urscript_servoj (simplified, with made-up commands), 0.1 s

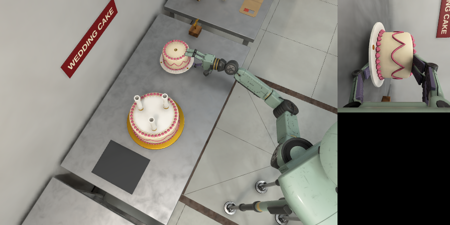R joints 58 57 -74 89 -83 25 -129, 948 23 865, 77 62 -11, 11 4 99, 88. Torso joints 608. Base. Camera 286 488 2097, 33 -15 -93, -51 -86 -4
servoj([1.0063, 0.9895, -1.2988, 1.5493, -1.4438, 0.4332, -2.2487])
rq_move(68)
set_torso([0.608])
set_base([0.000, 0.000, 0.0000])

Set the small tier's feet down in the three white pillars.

servoj([1.0073, 0.9981, -1.2995, 1.5543, -1.4487, 0.4322, -2.2340])
rq_move(88)
set_base([0.000, 0.000, -0.0001])
